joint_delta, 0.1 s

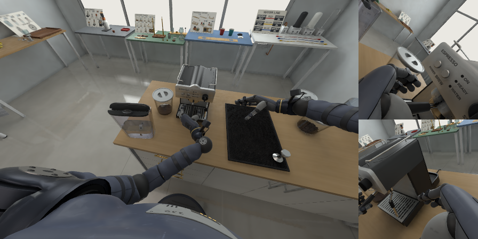R joints 97 47 -129 73 8 42 140, 602 -187 204, -30 76 -58, 93 37 0, 96, tips 15 -11 123, 21 102 125, 4 104 125, -13 105 122, -28 103 103. L joints 13 -3 -44 91 -76 -80 159, 576 64 168, 99 -6 -14, -7 -100 -5, 65, tips 9 -7 124, 21 -87 125, 4 -86 125, -13 -91 122, -28 -93 108. Torso joints 844. Base. Head 14 52. Camera 123 19 648, 60 15 -79, 25 -97 0

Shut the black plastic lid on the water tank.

Rt500500500i500502500m500500500r500500500l500500500 L509527458546524452476501t500500500i500500500m500500500r500500500l500500501 B500500500
